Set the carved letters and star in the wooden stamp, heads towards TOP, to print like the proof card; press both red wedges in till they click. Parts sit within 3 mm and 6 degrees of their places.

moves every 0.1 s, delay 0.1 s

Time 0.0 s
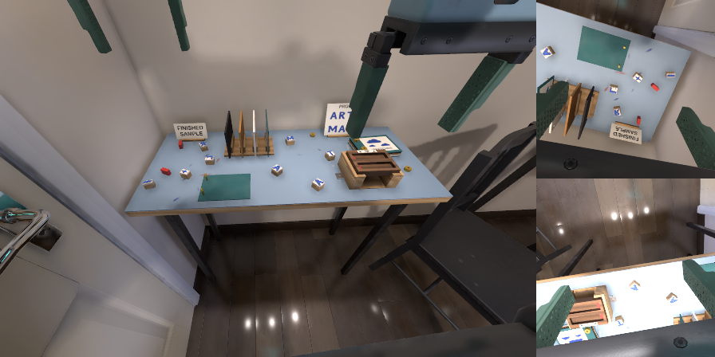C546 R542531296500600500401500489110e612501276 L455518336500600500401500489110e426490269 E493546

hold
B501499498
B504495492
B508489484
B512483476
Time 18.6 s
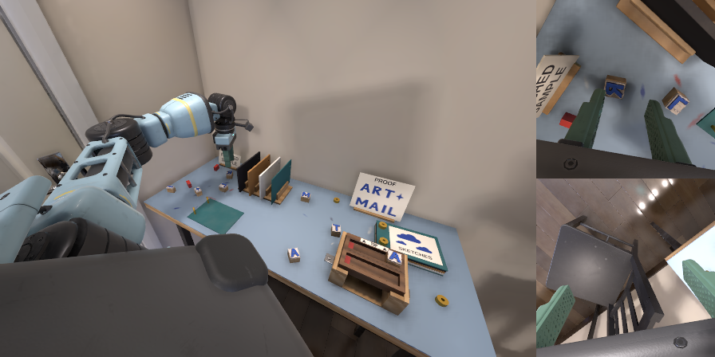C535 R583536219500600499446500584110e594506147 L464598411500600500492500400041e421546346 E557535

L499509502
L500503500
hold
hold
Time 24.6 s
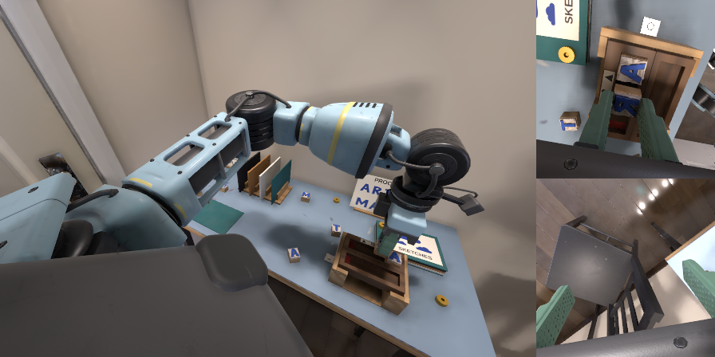C535 R583536219500600499446500584110e594506147 L565591309500600500449500414026e495532342 E557535

L500509500
L500509500
L500508500
L500507500
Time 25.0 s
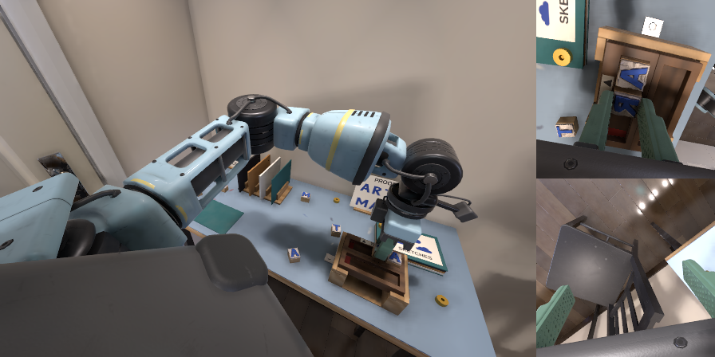C535 R583536219500600499446500584110e594506147 L565594309500600500449500414026e495533343 E557535

L500506500
L500506500
hold
hold
L502503499
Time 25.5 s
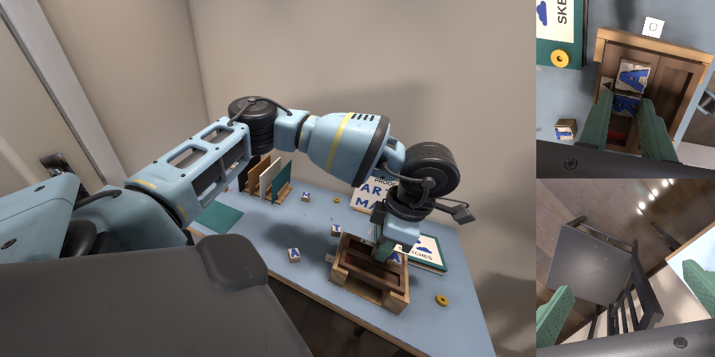C535 R583536219500600499446500584110e595506147 L565595309500600501449501414026e495534343 E557535

L504500498
L504500498
L502500499500500500510
L500500500500500500507
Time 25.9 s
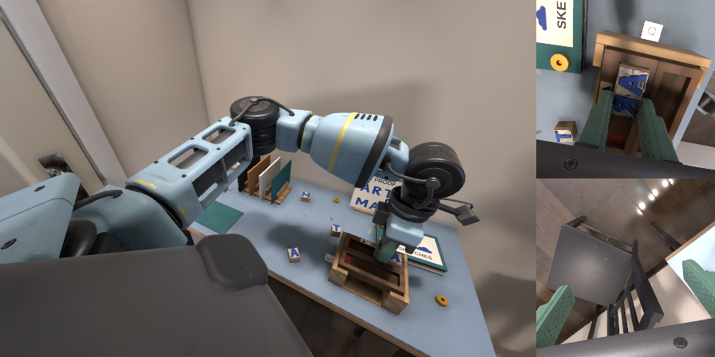C535 R583536219500600499446500584110e594506147 L566595308500600501449500414026e496534342 E557535

hold
hold
L500498500
L500492500
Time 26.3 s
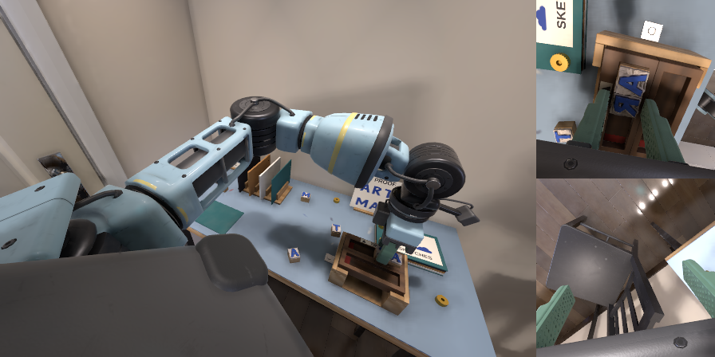C535 R583536219500600499446500584110e594506147 L566595308500600500449500414033e496534342 E557535

L499486502
L496484510500497500497
L491486518500495500497
L488492525500494500500
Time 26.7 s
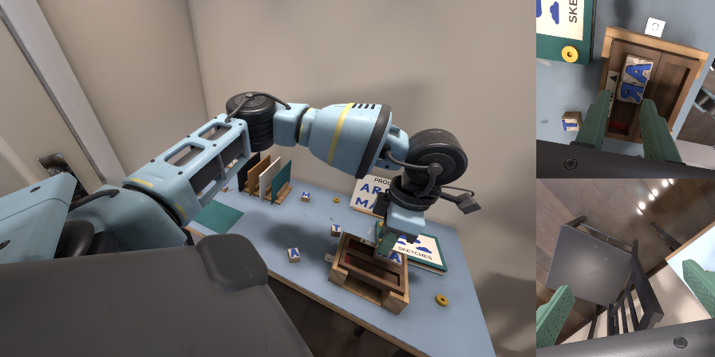C535 R583536219500600499446500584110e594506147 L565589311500600501452500412030e494532343 E557535

L486499529500494500500e479498509
L482507536500493500500
L480513541500491500500
L480522540500490500500
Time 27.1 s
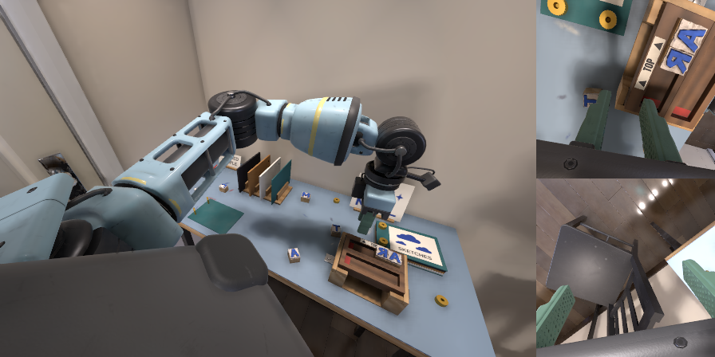C535 R583536219500600499446500584110e594506147 L558590325500600500461500408030e485532347 E557535

L483526535500491500500
L490524521500494500500
L496518509500496500500
L499510502
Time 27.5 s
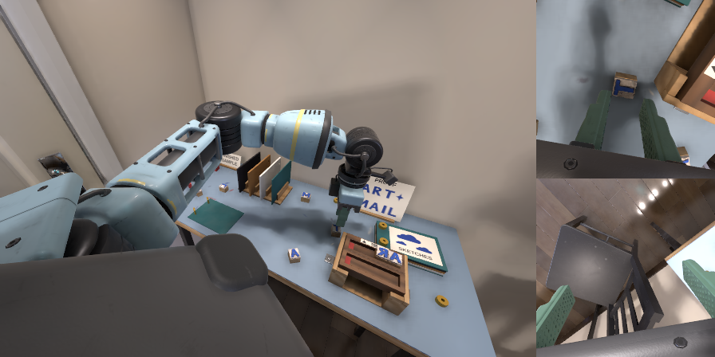C535 R583536219500600499446500584110e595506147 L552601338500600500472500404030e475538351 E557535

hold
hold
L500502500
L501504499501500500500
L501506499
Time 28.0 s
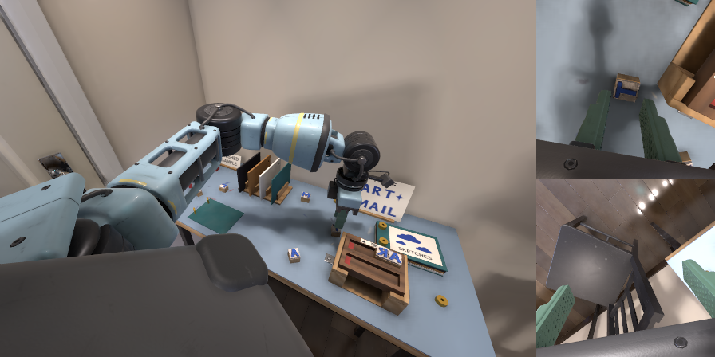C535 R583536219500600499446500584110e594506147 L552602338500600500473500404030e475539351 E557535

L501508499
L500511500
L500512500
L500511500
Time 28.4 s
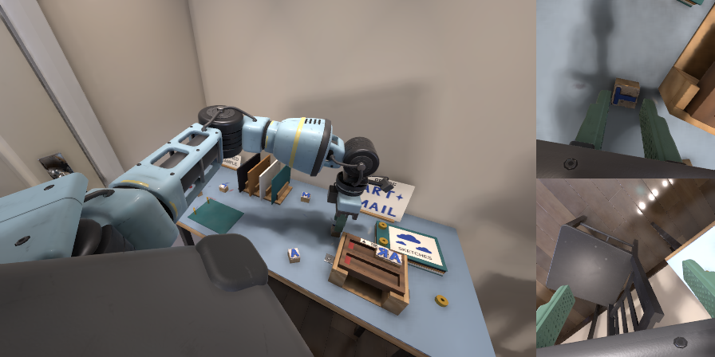C535 R583536219500600499446500584110e594506147 L552606338500600501473501404030e476540351 E557535

L500509500
L500505500
L500502500e500498500
L500501500e500498500
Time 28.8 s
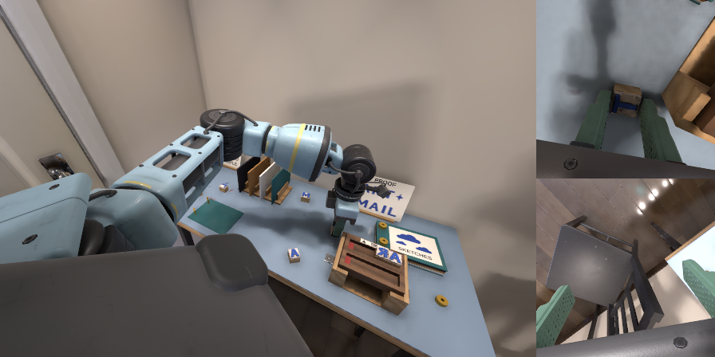C535 R583536219500600499446500584110e594506147 L552609338500600501473501404030e476542351 E557535

L500500500500500500492e500499500
Le500499500
hold
hold
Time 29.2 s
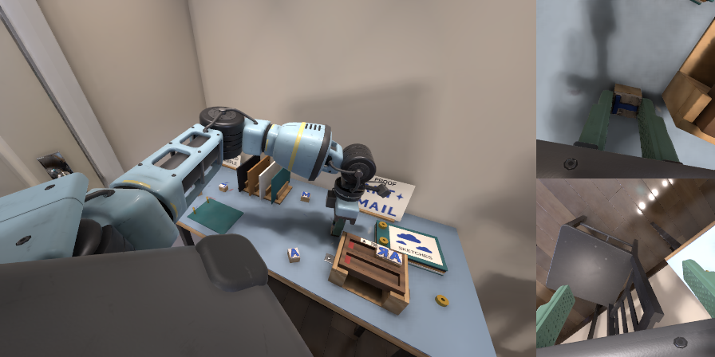C535 R583535219500600499446500584110e594505147 L552609338500600501473501404026e476541351 E557535

L500500500500500500495
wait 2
L500494500500501500500
L500486499500502500500
L501476495500504500500
L503470490500506501500
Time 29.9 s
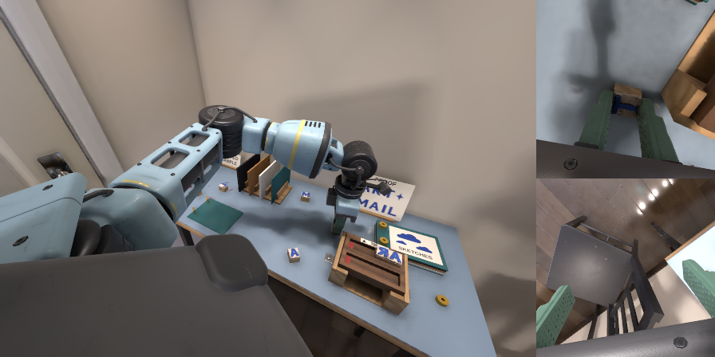C535 R582535219500600499446500584110e594505147 L552606338500600501471501404026e476540351 E557535

L505468486500506501500
L506470481500506500500
L509472472500508500500e512484494
L511475464500509500500e520484491
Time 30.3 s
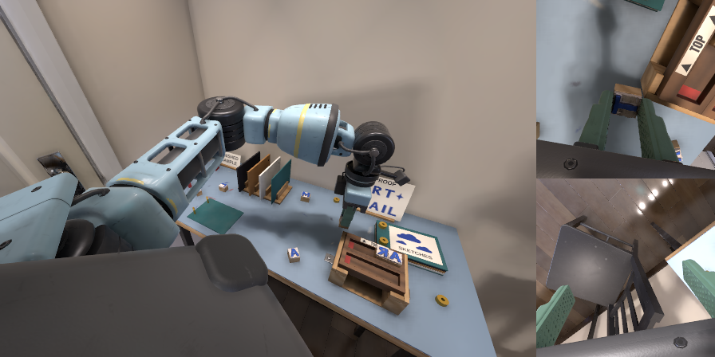C535 R583535219500600499446500584110e594505147 L554592330500600501462501408026e480533349 E557535

L512484463500508500500e520488491
L510496467499507500500
L508502475499505500500
L505505483500503500500
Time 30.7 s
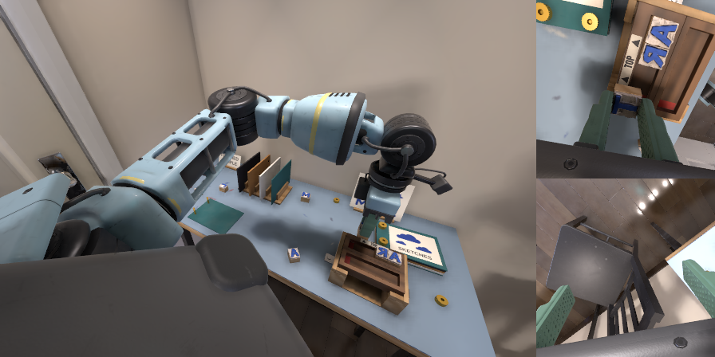C535 R583536219500600499446500584110e594506147 L559587315500600501451501413026e488530345 E557535

L502503491
hold
hold
hold
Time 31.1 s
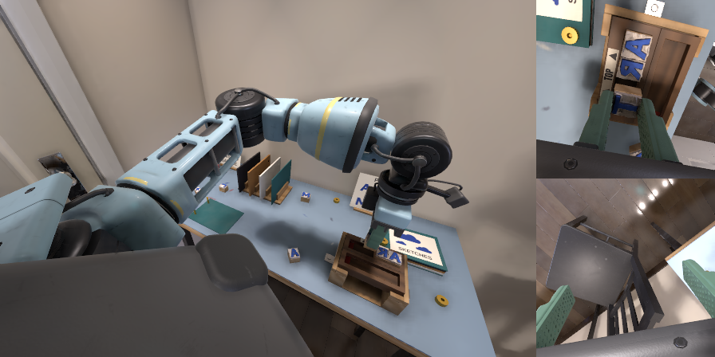C535 R583536219500600499446500584110e594506147 L560588312500600501450501414026e489530345 E557535

L501505501
L501510501
L501511500
L500510500
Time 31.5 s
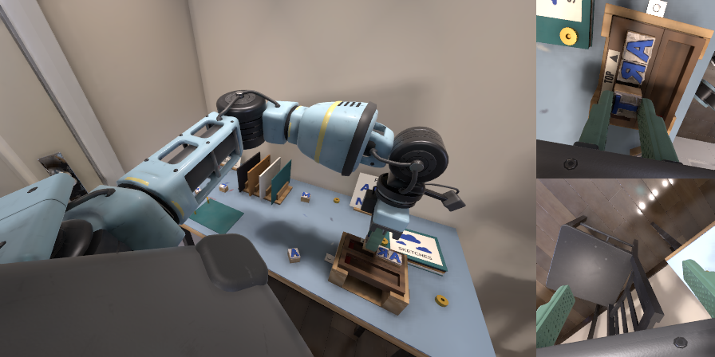C535 R583536219500600499446500584110e594506147 L560591312500600501450501414026e490531345 E557535

L500509500
L500508500
L500507500
L500509500
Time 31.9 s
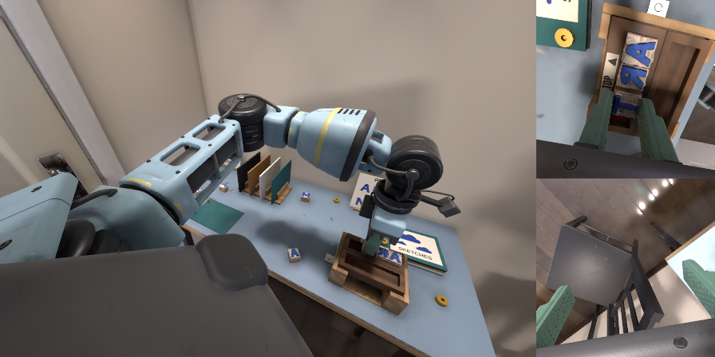C535 R583536219500600499446500584110e594506147 L560595312500600501450501414026e490534345 E557535

L500506500
L500504500
hold
hold
L502502499
